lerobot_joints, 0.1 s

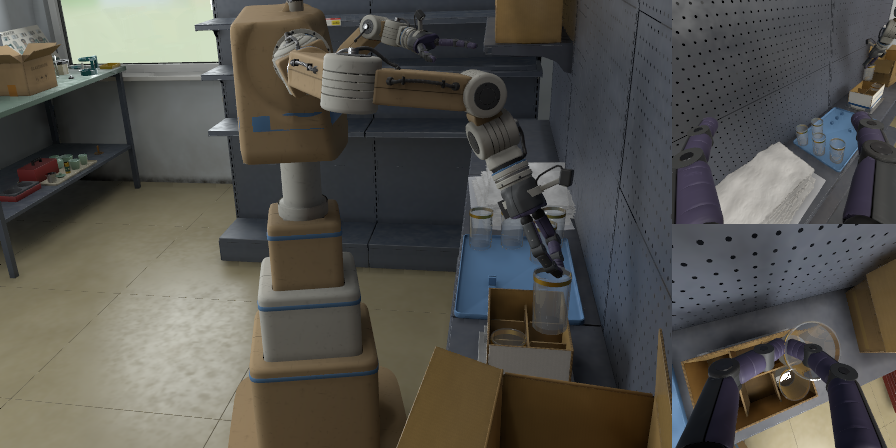R joints 115 80 -122 87 -62 -24 -145, 405 -678 223, 35 -43 -83, -57 -80 18, 0, tips 0 -5 145, 0 8 146. L joints 19 52 9 127 -55 9 160, 420 203 425, 54 -83 -13, -84 -53 -11, 126, tips 0 75 146, 0 -74 147. Torso joints 538. Base. Camera 30 -1646 723, 3 92 -38, 100 -5 -5
{"right_j1.pos": 114.7, "right_j2.pos": 80.0, "right_j3.pos": -121.9, "right_j4.pos": 86.9, "right_j5.pos": -62.4, "right_j6.pos": -23.8, "right_j7.pos": -144.7, "right_grip.pos": 0, "right_thumb_x.pos": 0.0, "right_thumb_y.pos": -5.3, "right_thumb_z.pos": 144.9, "right_index_x.pos": 0.0, "right_index_y.pos": 7.6, "right_index_z.pos": 145.6, "left_j1.pos": 19.5, "left_j2.pos": 51.8, "left_j3.pos": 8.9, "left_j4.pos": 127.4, "left_j5.pos": -55.4, "left_j6.pos": 9.2, "left_j7.pos": 160.5, "left_grip.pos": 100, "left_thumb_x.pos": 0.0, "left_thumb_y.pos": 74.6, "left_thumb_z.pos": 146.0, "left_index_x.pos": 0.0, "left_index_y.pos": -74.1, "left_index_z.pos": 146.5, "t1.pos": 537.8, "forward.pos": 0.0, "left.pos": 0.0, "turn_left.pos": 0.0}

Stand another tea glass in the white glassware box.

{"right_j1.pos": 114.5, "right_j2.pos": 79.6, "right_j3.pos": -122.0, "right_j4.pos": 87.1, "right_j5.pos": -62.3, "right_j6.pos": -24.3, "right_j7.pos": -144.4, "right_grip.pos": 0, "right_thumb_x.pos": 0.0, "right_thumb_y.pos": 15.8, "right_thumb_z.pos": 132.7, "right_index_x.pos": 0.0, "right_index_y.pos": -22.7, "right_index_z.pos": 126.4, "left_j1.pos": 19.5, "left_j2.pos": 51.8, "left_j3.pos": 8.9, "left_j4.pos": 127.4, "left_j5.pos": -55.4, "left_j6.pos": 9.2, "left_j7.pos": 160.5, "left_grip.pos": 100, "left_thumb_x.pos": 0.0, "left_thumb_y.pos": 74.6, "left_thumb_z.pos": 146.0, "left_index_x.pos": 0.0, "left_index_y.pos": -74.1, "left_index_z.pos": 146.5, "t1.pos": 537.8, "forward.pos": 0.2, "left.pos": -0.1, "turn_left.pos": 0.0}
